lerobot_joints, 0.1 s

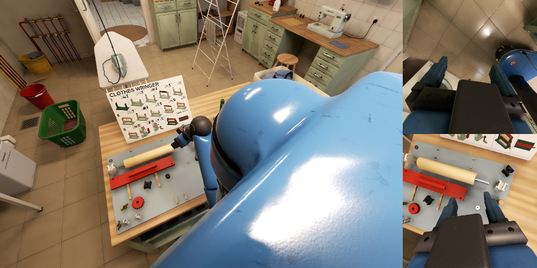R joints 37 -4 137 19 -103 -25, 422 -383 1011, 57 -2 -82, -4 -100 0, 60. L joints 62 26 71 0 -97 -62, 321 669 842, 0 0 -100, 0 -100 0, 94. Torso joints 706. Base. Head -55 51. Camera 74 -62 1627, 36 -52 -77, -82 -57 0
{"right_j1.pos": 37.0, "right_j2.pos": -3.8, "right_j3.pos": 136.9, "right_j4.pos": 19.3, "right_j5.pos": -102.9, "right_j6.pos": -25.0, "right_grip.pos": 63, "left_j1.pos": 62.0, "left_j2.pos": 26.4, "left_j3.pos": 71.0, "left_j4.pos": 0.0, "left_j5.pos": -97.4, "left_j6.pos": -62.0, "left_grip.pos": 100, "t1.pos": 706.0, "forward.pos": 0.0, "left.pos": 0.0, "turn_left.pos": 0.0, "pan.pos": -55.1, "tilt.pos": 50.7}

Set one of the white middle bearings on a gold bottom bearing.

{"right_j1.pos": 31.9, "right_j2.pos": -2.9, "right_j3.pos": 136.0, "right_j4.pos": 20.0, "right_j5.pos": -103.1, "right_j6.pos": -29.2, "right_grip.pos": 63, "left_j1.pos": 62.0, "left_j2.pos": 26.4, "left_j3.pos": 71.0, "left_j4.pos": 0.0, "left_j5.pos": -97.4, "left_j6.pos": -62.0, "left_grip.pos": 100, "t1.pos": 706.0, "forward.pos": -0.1, "left.pos": -0.2, "turn_left.pos": 0.0, "pan.pos": -55.1, "tilt.pos": 50.7}
